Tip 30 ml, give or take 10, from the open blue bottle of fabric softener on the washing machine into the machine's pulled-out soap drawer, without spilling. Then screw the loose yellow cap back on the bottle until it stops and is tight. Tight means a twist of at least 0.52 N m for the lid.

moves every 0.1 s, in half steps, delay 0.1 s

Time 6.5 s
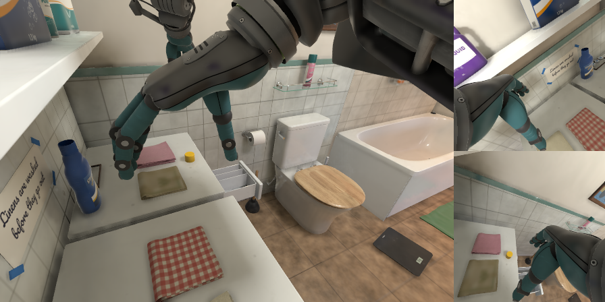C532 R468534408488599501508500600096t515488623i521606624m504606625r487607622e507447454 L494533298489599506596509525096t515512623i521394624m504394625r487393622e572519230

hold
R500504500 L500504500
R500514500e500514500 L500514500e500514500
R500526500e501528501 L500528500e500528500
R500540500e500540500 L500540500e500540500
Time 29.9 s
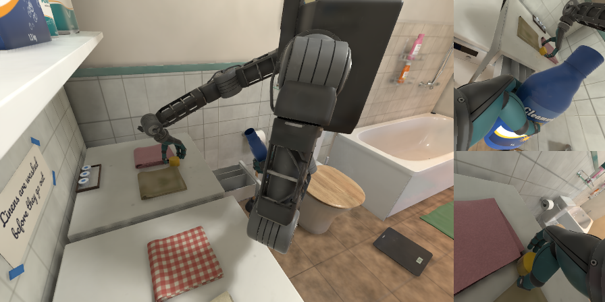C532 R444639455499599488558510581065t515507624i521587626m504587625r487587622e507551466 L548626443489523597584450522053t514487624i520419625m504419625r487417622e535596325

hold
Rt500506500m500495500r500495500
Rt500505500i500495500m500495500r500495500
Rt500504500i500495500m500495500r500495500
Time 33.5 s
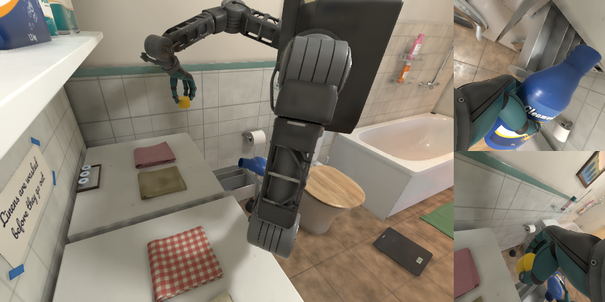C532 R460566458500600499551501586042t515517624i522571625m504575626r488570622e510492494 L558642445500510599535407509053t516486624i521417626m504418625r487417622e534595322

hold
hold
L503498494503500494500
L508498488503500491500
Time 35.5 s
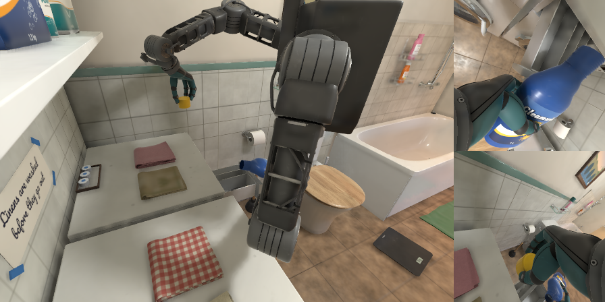C532 R460566458500600500551500586042t515517624i522571625m504575626r488570622e509492493 L559642443501508600528404507053t513485624i521417625m504417625r487415622e534594319

L500496500501500496500
hold
hold
hold
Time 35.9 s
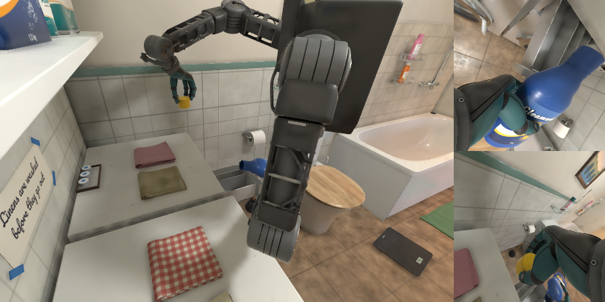C532 R460566458500600500551500586042t515517624i522571625m504575626r488570622e509492493 L559642443501508600527404507053t513485624i521417625m504417625r487415622e534594319

hold
L501498501501500496500
hold
L500496500501500496500
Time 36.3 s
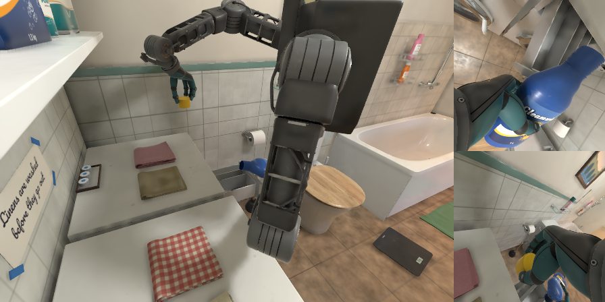C532 R460566458500600500551500586042t515517624i522571625m504575626r488570622e509492493 L560642443501507600526404507053t513485624i521417625m504417625r487415622e534594319

L500496500
hold
hold
hold
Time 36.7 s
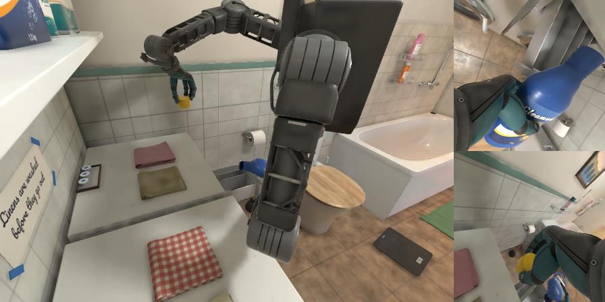C532 R460566458500600500551500586042t515517624i522571625m504575626r488570622e509492493 L560642443501507600525403507053t513485624i521417625m504417625r487415622e533594319

L500496500501500496500
hold
hold
hold
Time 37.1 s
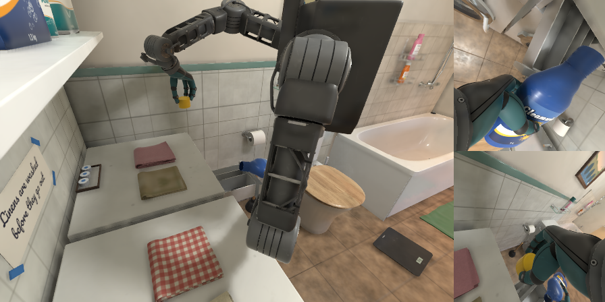C532 R460566458500600500551500586042t515517624i522571625m504575626r488570622e510492493 L560642443501507600524403506053t513485624i521417625m504417625r487415622e533594319

hold
L501496501501500496500
hold
hold
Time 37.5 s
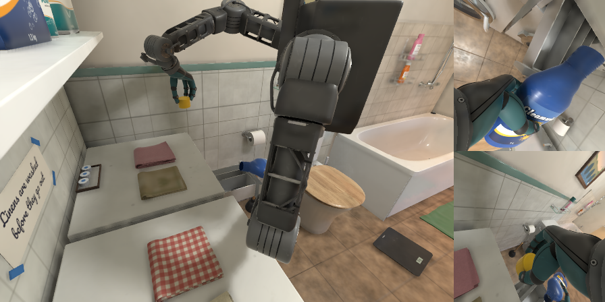C532 R460566458500600500551500586042t515517624i522571625m504575626r488570622e509492493 L560642443501506600522403506053t513485624i521417625m504417625r487415622e533594319

L499498501
hold
hold
hold
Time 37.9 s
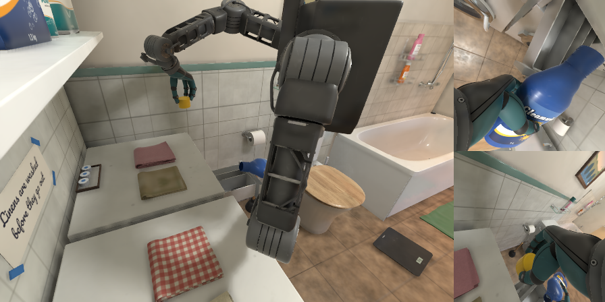C532 R460566458500600500551500586042t515517624i522571625m504575626r488570622e509492493 L560642443501506600522403506053t513485624i521417625m504417625r487415622e533594319

L500496500500500497500
hold
hold
L501498501501500499500
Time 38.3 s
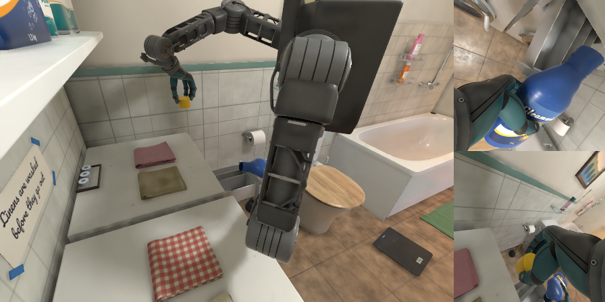C532 R460566458500600500551500586042t515517624i522571625m504575626r488570622e509492493 L560642443501507600521403506053t513485624i521417625m504417625r487415622e533594319

hold
L500496500
hold
hold
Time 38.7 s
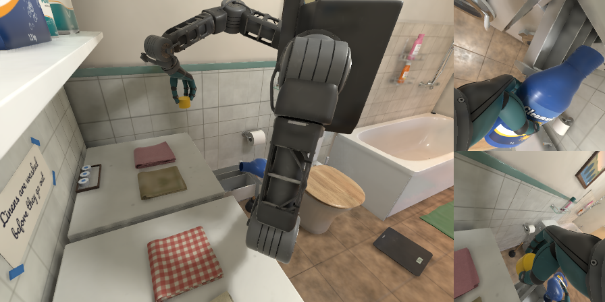C532 R460566458500600500551500586042t515517624i522571625m504575626r488570622e509492493 L560642443501506600521402506053t513485624i521417625m504417625r487415622e533594319

hold
L501496501501500496500
hold
hold
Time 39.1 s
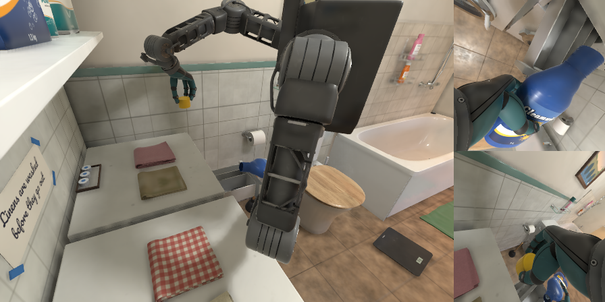C532 R460566458500600500551500586042t515517624i522571625m504575626r488570622e509492493 L560642443501506600520402505053t513485624i521417625m504417625r487415622e533594318

hold
hold
hold
L500498500501500499500
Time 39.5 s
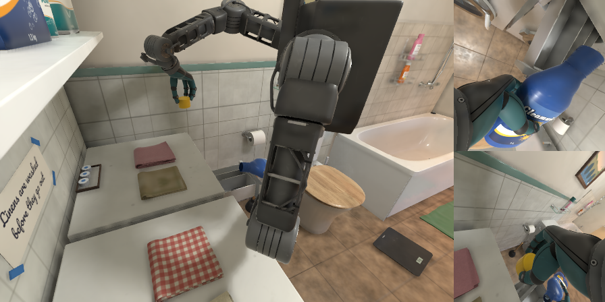C532 R460566458500600500551500586042t515517624i522571625m504575626r488570622e509492493 L560642443501506600520402505053t513485624i521417625m504417625r487415622e533594318

hold
L500498500500500497500
hold
hold
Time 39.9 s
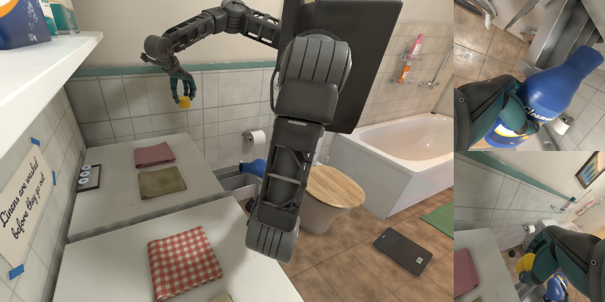C532 R460566458500600500551500586042t515517624i522571625m504575626r488570622e509492493 L560642443501506600519402505053t513485624i521417625m504417625r487415622e533594318

hold
L500496500501500499500
hold
hold
